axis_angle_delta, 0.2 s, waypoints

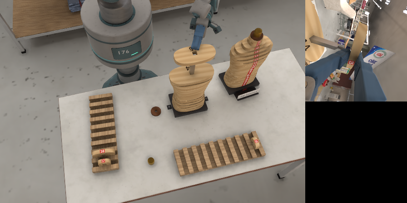R 413 241 407, 84 -55 -1, 3 3 100, 17. Base. Camera 1059 -86 1283, -47 10 -88, 29 96 -5

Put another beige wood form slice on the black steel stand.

position: -0.1 -0.3 -0.3; rotation: 0.55 -0.77 -0.32 2.0; gripper: 0.0
base: 0.0 0.0 0.0
